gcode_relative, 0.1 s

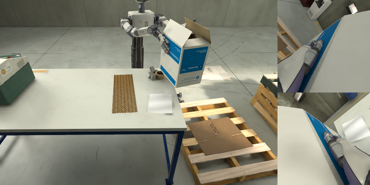R 864 -3 1329, 41 88 -22, 76 -47 -45, 29, tips 55 104 75, 27 143 98, 5 153 102, -17 145 97, -40 125 83. L 864 125 1328, 37 -90 -23, -78 -44 45, 29, tips 52 -105 74, 27 -144 95, 4 -154 102, -18 -145 97, -40 -123 86. Base. Camera 2141 -745 1892, -75 26 -60, 32 95 0

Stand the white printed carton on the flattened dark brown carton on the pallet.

T1 G91 G1 X0.0 Y0.0 Z0.0 A0.0 B0.0 C0.0 S25.3
T1 M100 (index) 0.0 0.6 -1.1
T2 G91 G1 X0.0 Y0.0 Z0.0 A0.0 B0.0 C0.0 S13.9
T2 M100 (ring) 0.0 1.0 1.4
M100 (base) 9.7 30.1 0.6
